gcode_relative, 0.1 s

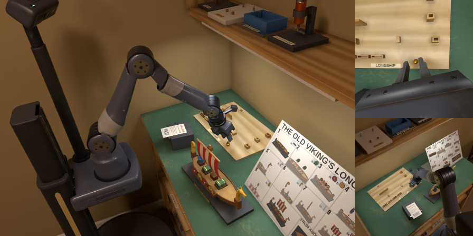R 586 -78 59, 36 11 -93, 31 -95 1, 27. Base. Camera 97 -1007 891, 23 80 -56, 93 -35 -12

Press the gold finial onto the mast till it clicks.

G91 G1 X1.3 Y-0.2 Z-8.7
